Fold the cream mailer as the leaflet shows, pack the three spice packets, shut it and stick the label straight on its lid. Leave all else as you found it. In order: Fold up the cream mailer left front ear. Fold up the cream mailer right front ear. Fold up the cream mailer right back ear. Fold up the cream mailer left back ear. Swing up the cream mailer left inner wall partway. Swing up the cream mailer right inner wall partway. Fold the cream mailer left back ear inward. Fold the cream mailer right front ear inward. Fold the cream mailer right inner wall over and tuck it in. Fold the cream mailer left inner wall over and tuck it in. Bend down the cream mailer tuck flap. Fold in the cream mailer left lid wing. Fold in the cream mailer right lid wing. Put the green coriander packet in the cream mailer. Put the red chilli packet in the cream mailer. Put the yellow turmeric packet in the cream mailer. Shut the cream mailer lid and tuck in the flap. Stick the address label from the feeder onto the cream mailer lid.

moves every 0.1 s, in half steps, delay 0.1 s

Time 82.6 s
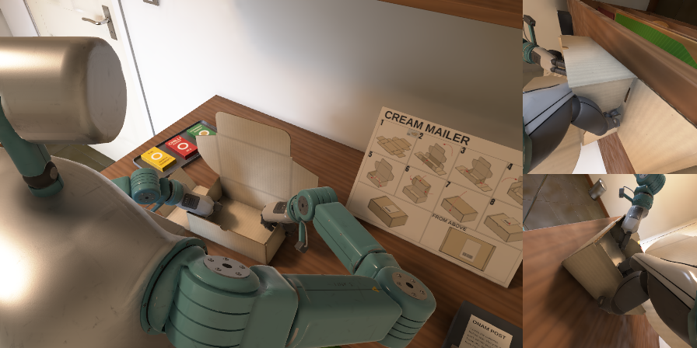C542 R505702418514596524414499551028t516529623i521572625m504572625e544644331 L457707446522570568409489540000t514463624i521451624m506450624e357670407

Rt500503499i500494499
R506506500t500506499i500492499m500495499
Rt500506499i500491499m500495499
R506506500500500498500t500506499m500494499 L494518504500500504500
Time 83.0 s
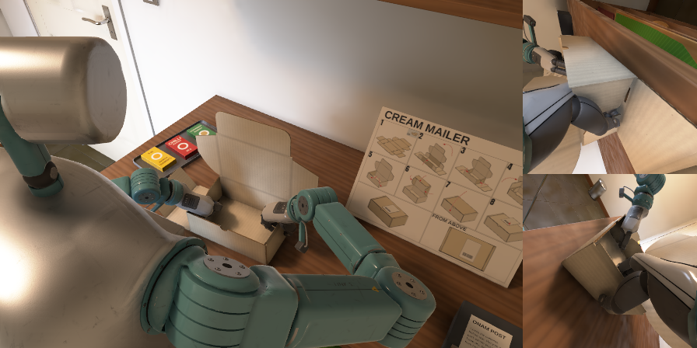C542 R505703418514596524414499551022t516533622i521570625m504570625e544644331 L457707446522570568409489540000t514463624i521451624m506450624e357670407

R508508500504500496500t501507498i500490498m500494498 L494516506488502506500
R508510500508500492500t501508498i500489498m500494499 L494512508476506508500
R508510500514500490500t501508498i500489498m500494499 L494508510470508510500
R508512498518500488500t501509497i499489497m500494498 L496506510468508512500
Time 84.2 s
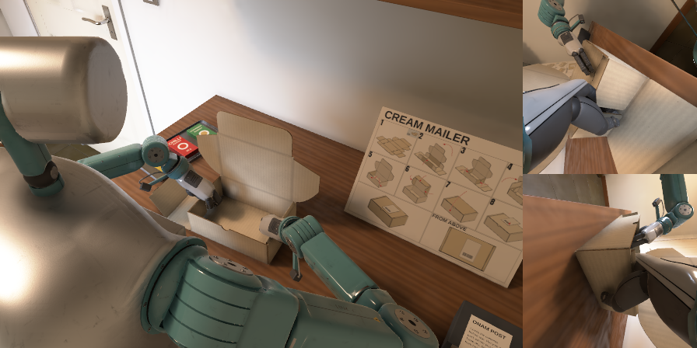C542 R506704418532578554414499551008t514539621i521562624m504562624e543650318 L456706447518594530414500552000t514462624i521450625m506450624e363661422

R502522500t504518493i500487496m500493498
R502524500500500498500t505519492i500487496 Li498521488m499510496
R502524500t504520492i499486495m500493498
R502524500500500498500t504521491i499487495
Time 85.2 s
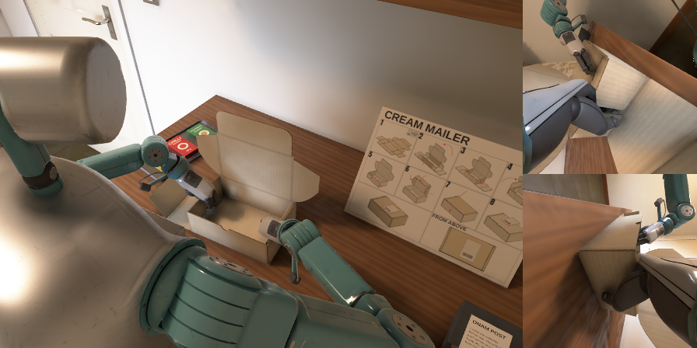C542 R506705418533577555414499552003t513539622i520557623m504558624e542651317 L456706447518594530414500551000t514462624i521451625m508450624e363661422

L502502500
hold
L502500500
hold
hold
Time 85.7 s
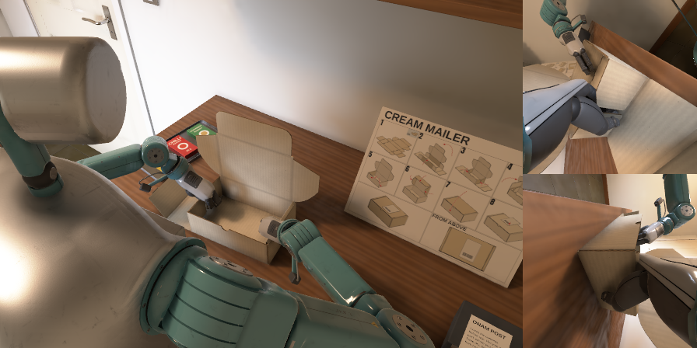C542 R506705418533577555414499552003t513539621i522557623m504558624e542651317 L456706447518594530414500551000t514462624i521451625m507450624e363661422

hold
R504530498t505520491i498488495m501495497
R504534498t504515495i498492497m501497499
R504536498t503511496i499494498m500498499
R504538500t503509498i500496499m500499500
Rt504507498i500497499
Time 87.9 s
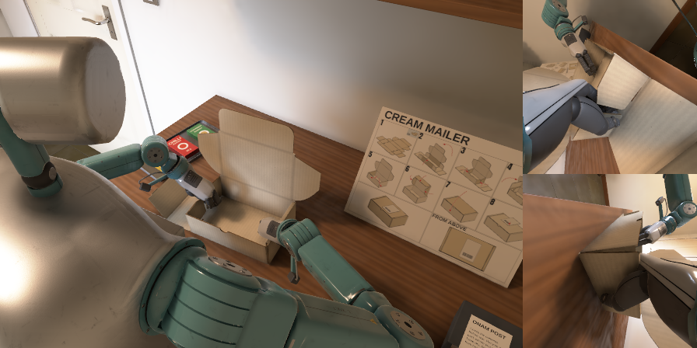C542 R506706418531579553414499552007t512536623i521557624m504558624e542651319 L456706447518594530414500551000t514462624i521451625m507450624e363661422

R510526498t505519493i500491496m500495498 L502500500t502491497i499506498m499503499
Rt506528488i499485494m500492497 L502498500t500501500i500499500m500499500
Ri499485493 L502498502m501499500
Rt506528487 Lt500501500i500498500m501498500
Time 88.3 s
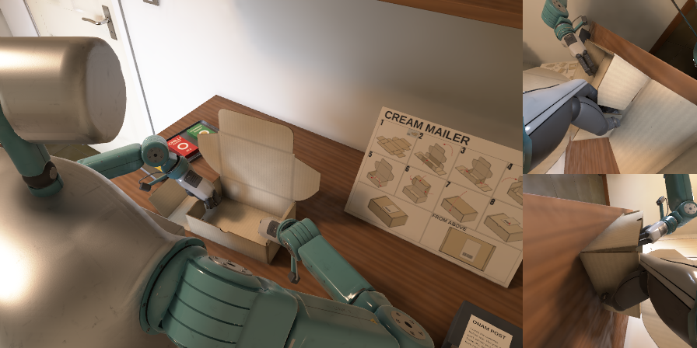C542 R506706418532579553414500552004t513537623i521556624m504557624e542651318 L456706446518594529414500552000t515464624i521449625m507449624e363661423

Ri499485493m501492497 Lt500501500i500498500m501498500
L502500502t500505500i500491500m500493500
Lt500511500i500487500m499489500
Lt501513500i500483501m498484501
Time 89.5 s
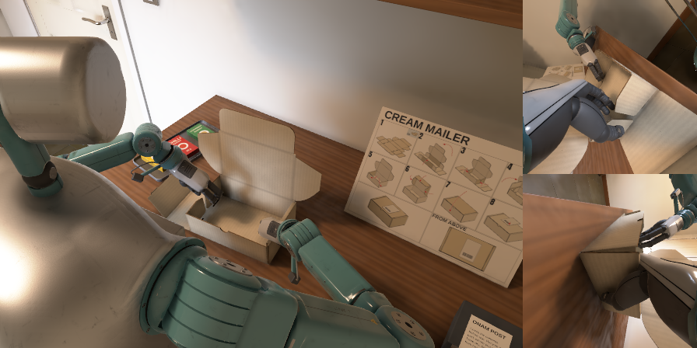C542 R506706418531579553414500551004t513538623i519556624m505557624e542651318 L454690443518594530414500551038t515479624i521427625m504427625e359656426

L442456530478494508500t500509500i500491500m500491500
L428480548470494508500
L424496556468492508500t500501500i500499500m500499500
L424508556468492508500t500501500i499500500m500500501
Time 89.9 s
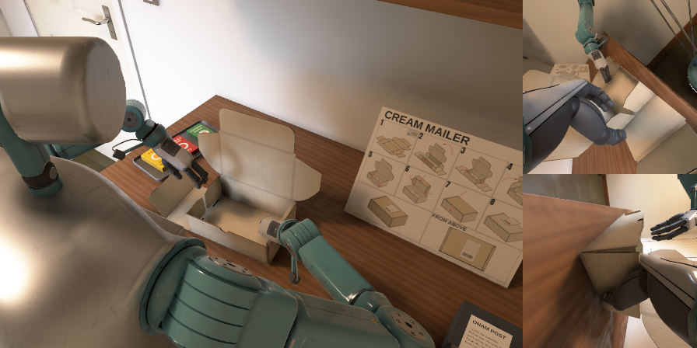C542 R506706418531579553414500551004t513538623i519556624m505557624e542651318 L441682449512598515412504548054t515487624i521419625m504418625e351649429

L428520554470492508500i499500500
L450548538476494502500i500499500
L476574520486498498500t500497500i500502500m500503499
L496572506494500496500t500491500i501508500m500508499
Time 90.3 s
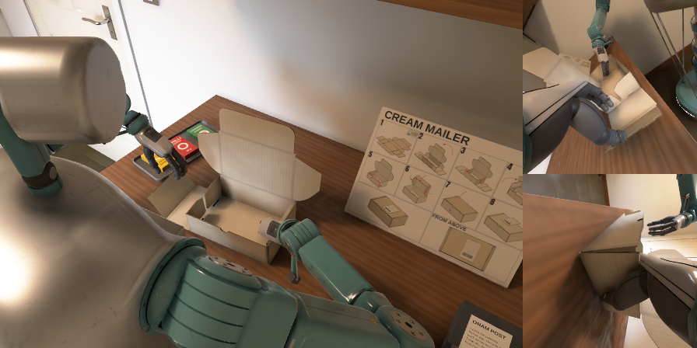C542 R506706418532579553414500551004t513538623i519556624m505557624e542651318 L428688457510599496410511542054t515488624i521419625m504419626e349650428

L504552502t500488500i500512500m500512500
L504528500t500489500i500512500m500512500
Lt500490500i500512500m500512500
Lt500491500i500505500m500505500
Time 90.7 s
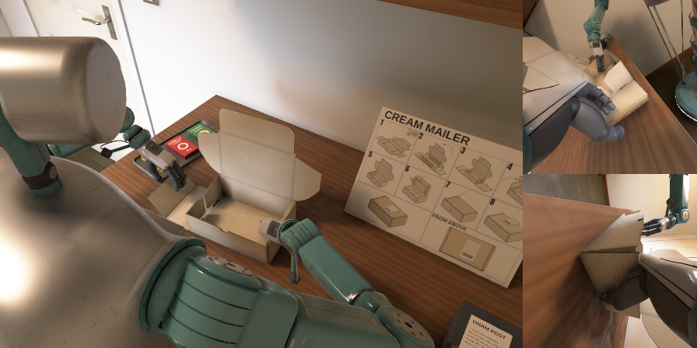C542 R506706418531579553414500551004t513538623i519556624m505557624e542651318 L428698457511599494410513542029t515476624i521432625m504432625e350652426

L502502502t500497500i500505500m500505500
Lt500497500i500505500m500505500
Lt500497500i500505500m500505500
Lt500496500i500506500m500505500
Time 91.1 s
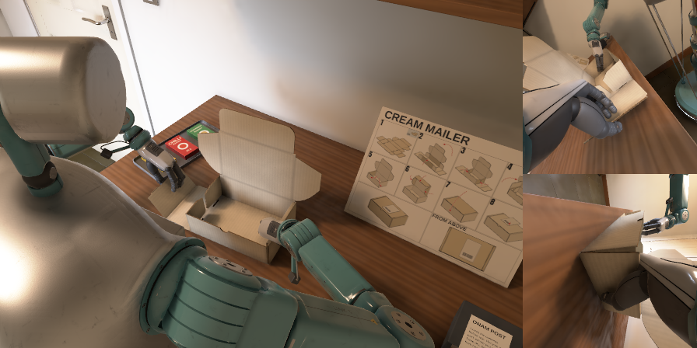C542 R506706418531579553414500551004t513538623i519556624m505557624e542651318 L428698457511599495410512542018t515470624i521438626m504438625e350652426

Lt500495500i500506500m500505500
Lt500495500i500506500m500505500
Lt500495500i500506500m500505500
Lt500499500
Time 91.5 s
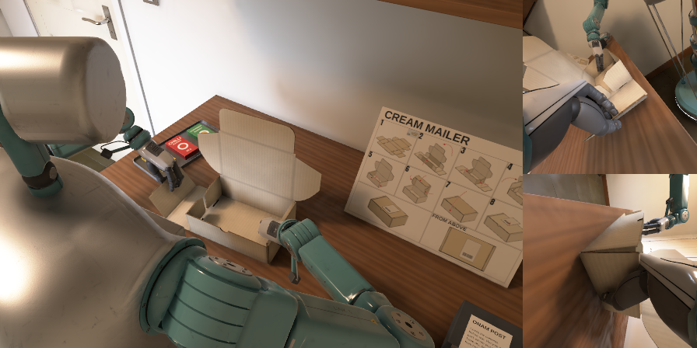C542 R506706418531579553414500551004t513538623i519556624m505557624e542651318 L428698457511599495410512542006t515466625i521445626m504444626e350652426

Lt500494498i500505498m500502498
Lt501488496i499508496m500504497
Lt502483494i499510495m500505497
Lt501486494
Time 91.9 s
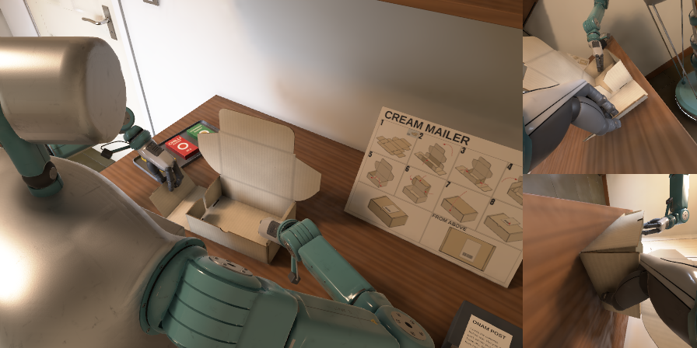C542 R506706418531579553414500551004t513538623i519556624m505557624e542651318 L428698457511599494410513542002t515463624i521447626m504445625e350652426

Lt501486495i499511495m501507497
hold
hold
L512478496504500510500
L524456490506500516500
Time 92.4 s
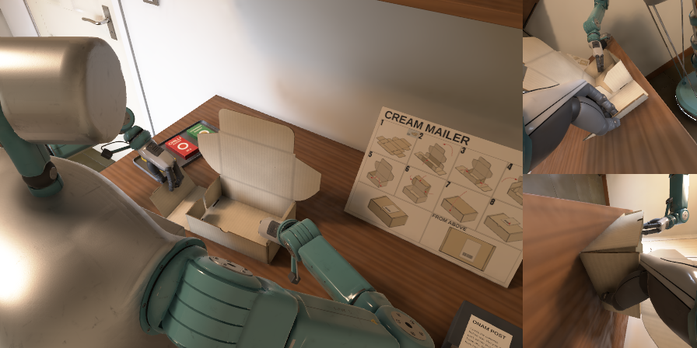C542 R506706418531579553414500551004t513538623i519556624m505557624e542651318 L428697457511599494410512542001t515462623i521447625m505445625e351652427

L534446486508500518500
L538450482510498518500
L544454480510500518500
L548458476508500516500
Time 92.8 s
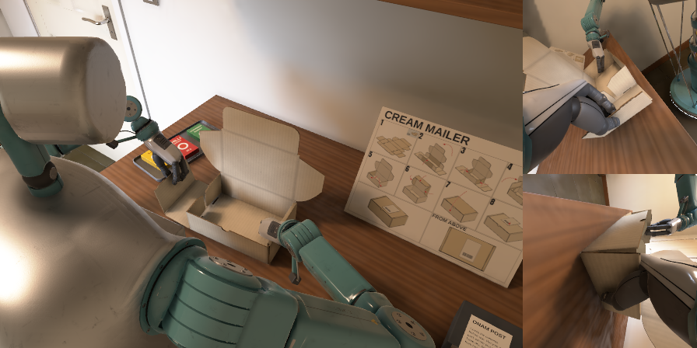C542 R506706417531578554414499551003t513538623i519556624m505556624e542651318 L435686453498600501409498542000t515461623i521448625m505446625e356648432

L552464474508500516500
R504524500 L554470472508500516500
L558476470508500516500t502489496
L562484468508500516500
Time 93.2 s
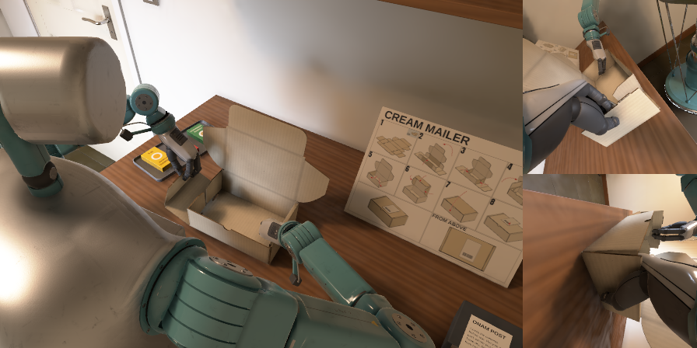C542 R506706417531578555414499551003t513537623i519556623m505556624e542651317 L445679448486599508410484541000t515460623i521448625m505446625e369646436

L562492468508500516500
L564498468508500516500
L564506466508500516500
L556510470508500514500t502492498i499508497m500505498
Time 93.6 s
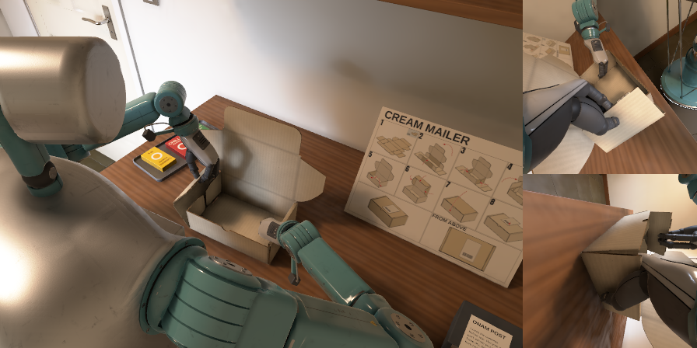C542 R506706418533578554414500552003t513537623i519555623m505556624e542652318 L457677441474595514413470539000t515461623i521448625m505446625e385645437

L514496490498498496500t501497499i500503499m500502499
L470476514488494476500t500501500i500499500m500499500
L442464526482492466500t500501500i500499500m500498500
L438460526480490464500t500502500i500498500m500498500
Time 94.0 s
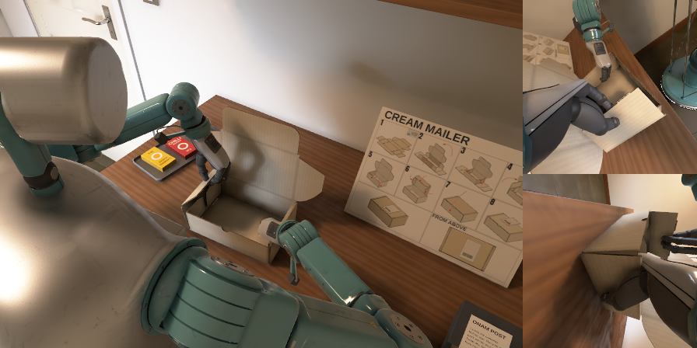C542 R506706417533578554415500552003t512537623i519555623m505556624e541652318 L459675440477596513411473538001t515462623i521447625m505446626e383645437

L442460526482490464500t501502500i500498500m500498500
L442464528484490468500t500506500i500493500m500493500
L444482528490488480500t500512501i500487500m500488500
L452502524494484494500t500517501i500482500m500484500
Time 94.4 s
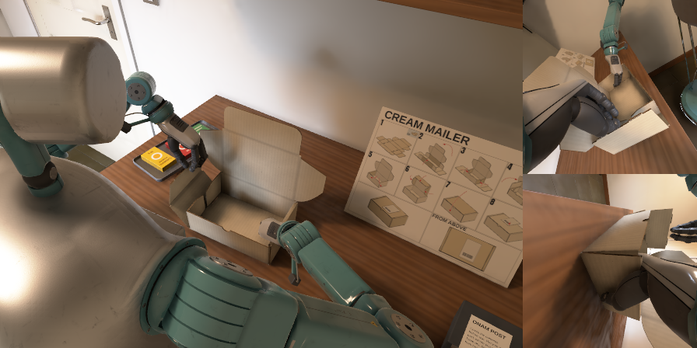C542 R506706417532578554414500551003t512537623i519555623m505556624e542652318 L445666445504600499405504532011t515467623i521442625m505440626e359646434

L472508516t500519501i500481500m500482500
Lt500517500i500484500m500484499
L500502502t500510500i500490500
Lm499495500
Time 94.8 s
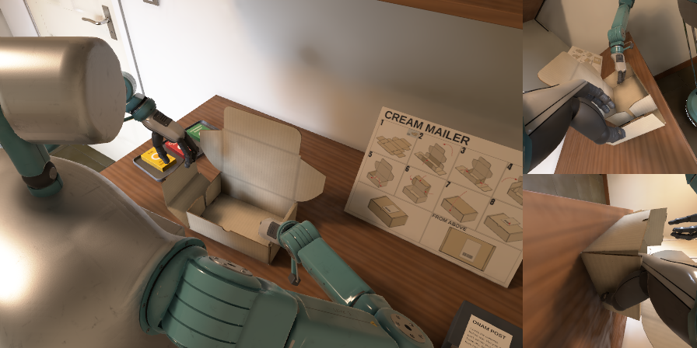C542 R506706417532578554414500551003t512537623i519555623m505556624e542652318 L440666447505600497404505526053t515488624i521420625m505419625e355646433

hold
hold
hold
L504502504
hold
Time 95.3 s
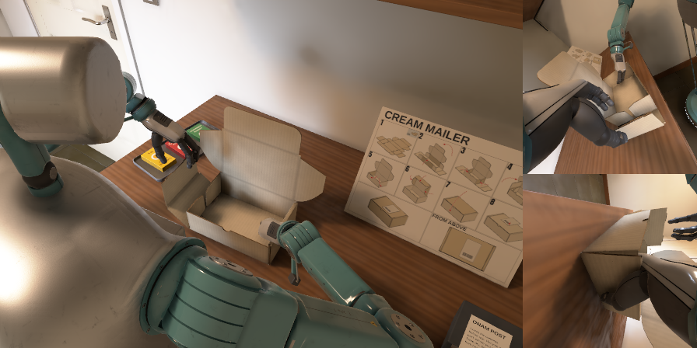C542 R506706417532578554414500551003t512537623i519555623m505556624e542652318 L440667447504600497404505526059t515490624i521417625m504416625e355646433

hold
L502502502
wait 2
L480506512500492500500
L456512522500482500500
L432524532498474500500
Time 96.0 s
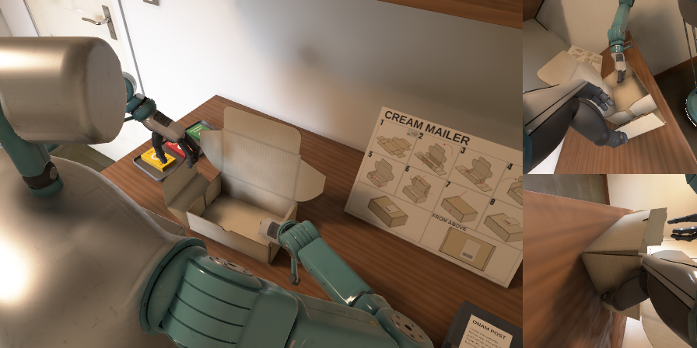C542 R506706417532578554414500551003t512537623i519555623m505556624e542652318 L437667449504600498403505522059t515490624i521417625m504416625e350646431

L422536536498472500500
L440546528500480502500
L466552518500488502500
L482556512e486516478
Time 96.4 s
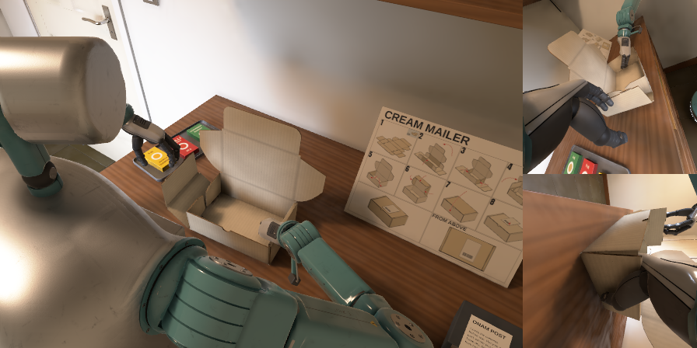C542 R506706417532578554414500551003t512537623i519555623m505556624e542652318 L424675454505600498400505506059t515490624i521417625m504416626e338644424

L488554508500496500500
L504536502498504498500
L518518498498514494500
L528510494498520494500
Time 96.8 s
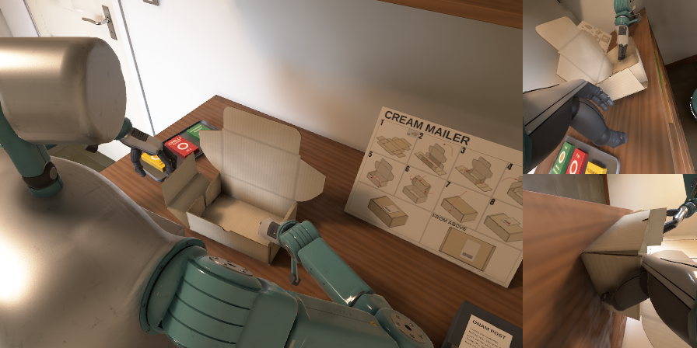C542 R506706417532578554414500551003t512537623i519555623m505556624e542652318 L422684455506600497400506506059t515490624i521417625m504416626e339648422

L530510492498520494500
L530506494498518492500
L530504498498518490500
L532502498498520490500
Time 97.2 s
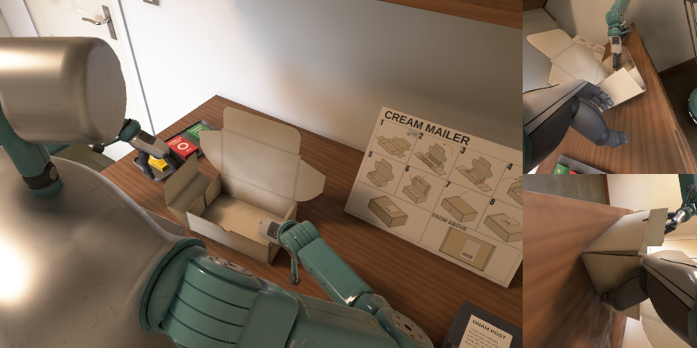C542 R506706417532578554414500551003t512537623i519555623m505556624e542652318 L428685454511599494403512520059t515490624i521417625m504416626e345651424

L534502498498520490500
L542500496496524488500
L552498494496528484500m501500500
L560494492498522486500
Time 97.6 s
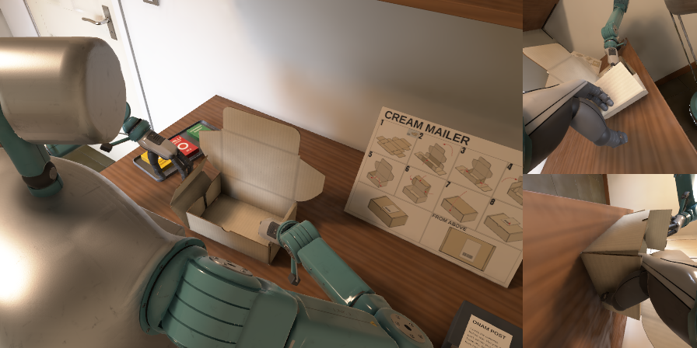C542 R506706418533578554414500552003t512537623i519555623m505556624e542652318 L436685452518598490409521536058t515490624i521417625m504417626e354654426

L560492490500514492500
L560494486
L560500484i499498500
L556506486m499500500
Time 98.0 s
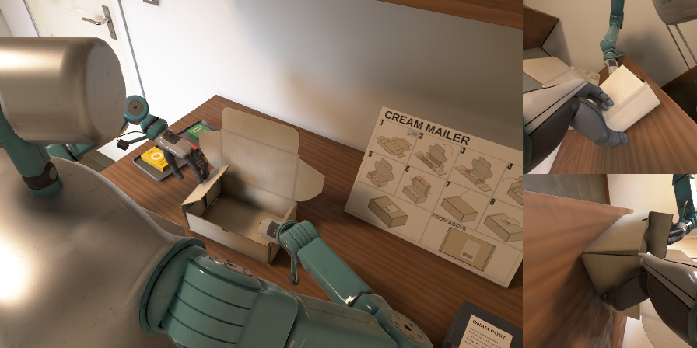C542 R506706418533578554414500552003t512537623i519555623m505556624e542652318 L449683449523597487414526544058t515490624i521418625m505417625e364655428

L550512488m499499500
L542520488
L536526490
L528530492
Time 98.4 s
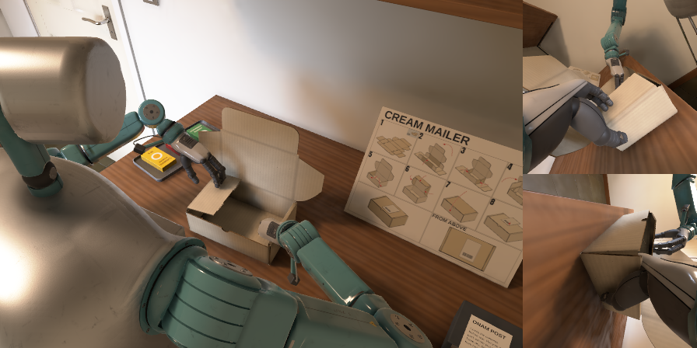C542 R506706418533578554414500552003t512537623i519555623m505556624e541652318 L457685447523597487414526544059t515490624i521416625m504417625e369657428

L522530494t501499500i500501500
L514530496502504504500
L506528500506506506500t500498500i501502500
L502524502510506508500t500495500i500503500m500502500
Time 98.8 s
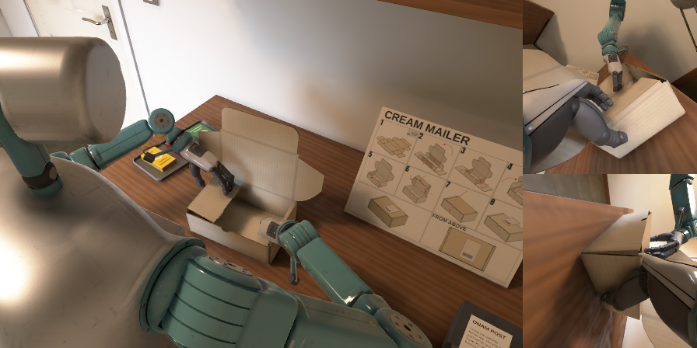C542 R506706418533578554415500552003t512537623i519555623m505556624e541652318 L462692445521597488414524545058t515490624i521417625m504416625e374659427

L502522502514502508500t500493500i500504500m500503500
L502520500516500508500t500493500i500504500m500503500
L500520500516498508500t500494500i500505500m500504500
L500518502514498508500i500504500
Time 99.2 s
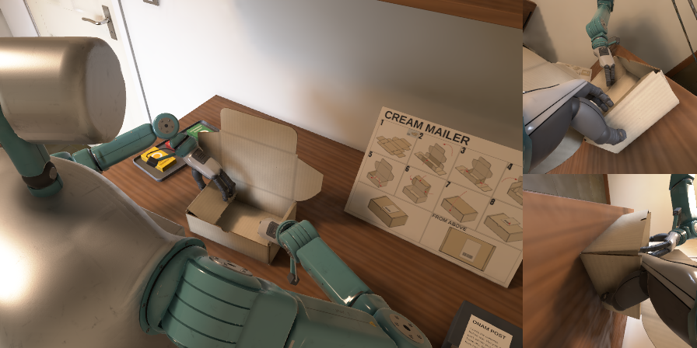C542 R506706418533578553415501552003t512537623i519555623m505556624e541652318 L462696445516599498414515549050t515484625i521421625m504419625e374659427

L500518500514500506500t500494499i500504500m500504500
L498518500514500506500t500494499i500504500m500503500
L498518502514498506500t500493499i500504500m500504500
L498518502512498504500t501493499i500505499m500504499
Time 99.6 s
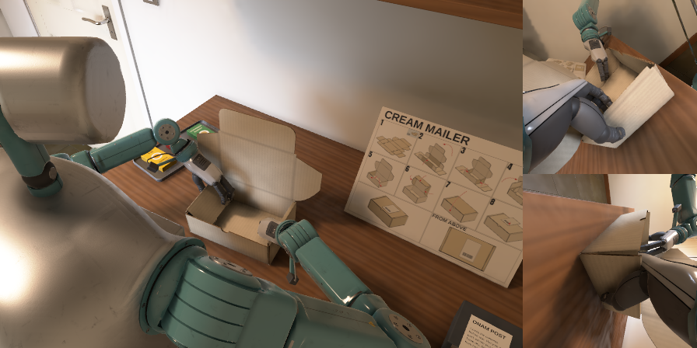C542 R506706418534578553415501553003t512537623i519555623m505556624e541653318 L460699446511599508413506549041t515480624i521425625m504424625e372659427

L498514502510500502500t501492499i500506499m500504499
L498512502510500500500t501491499i500506499m500504499
L498512502510498500500t501491499i500505500
L496512502510498498500t500491499i500506500m500503500
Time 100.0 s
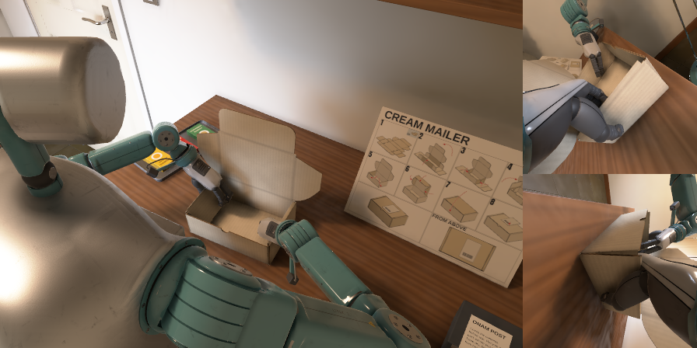C542 R506706418534578553415501553003t512537623i519555623m505556624e541653318 L460701446510598516413501549031t515475624i521430624m504428624e370660426

L494512502508500496500t500490498i500507499m500504500
L494512504508500496500t501489498i500510498m500504500
L496510504508500496500t501489497i500511497m500505499
L498508504t502489497i499512497m500505499
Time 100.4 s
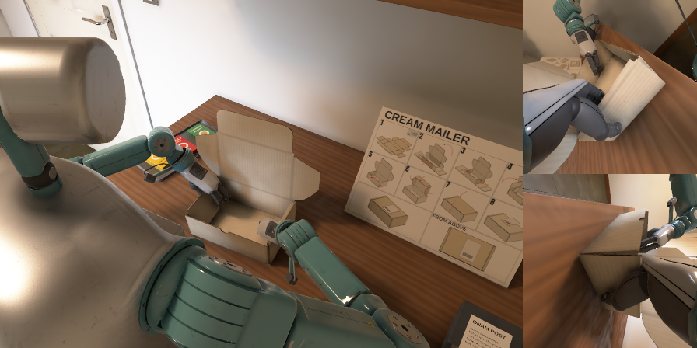C542 R506706418534578553415501553004t512537623i519555623m505556624e541653318 L458703447513597523412501548024t515470623i521431625m504432624e367661424

Lt502488497i499513497m500505499
Lt502488497i499513497
Lt502487497i500513497m501505499
Lt502485496i500514496m501505498
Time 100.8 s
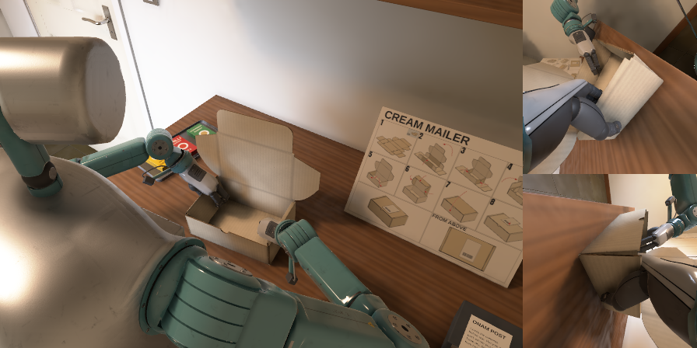C542 R506706418534578553415501553004t512537623i519555623m505556624e541653318 L458703447514596524412500548021t515469623i521433625m504434624e366661424

Lt503484496i499515496m500506498
Lt503483495i499516496m500507498
L502504502500500500500
L502506504506500498500t503481493i499517494m500507497
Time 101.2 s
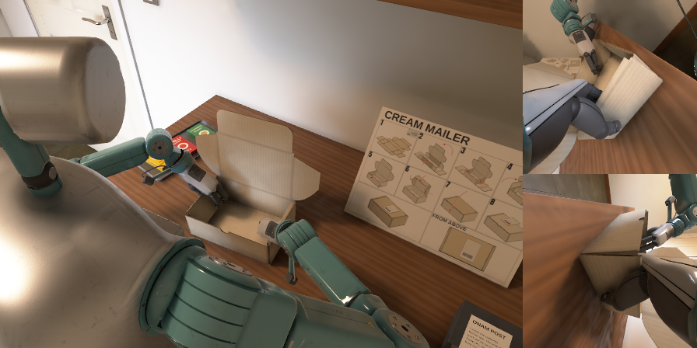C542 R506706418534578553415501553004t512537623i519555623m505556624e541653318 L458703447514596524412500548018t515468623i521434625m504436624e366661424

L500510506510500494500t503480493i499518494m500508497
L500510506514500492500t503479492i499518493
L500512504518500490500
L500512502522500488500t504480493i499518493m500507497
